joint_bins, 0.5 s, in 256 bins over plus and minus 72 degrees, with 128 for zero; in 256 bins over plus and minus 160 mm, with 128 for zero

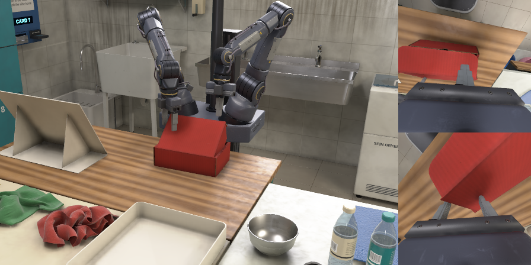R joints -27 38 4 93 -22 61 79, 446 -12 148, 0 0 -100, 58 82 0, 68. L joints -16 3 7 124 -30 54 42, 351 160 193, 19 1 -98, -7 100 0, 0. Torso joints 487. Base. Camera 1903 727 751, -86 -36 -36, -39 92 2

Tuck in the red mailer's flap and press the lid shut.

128 128 128 128 128 128 128 157 125 129 130 141 117 115 143 0 128 128 128 128
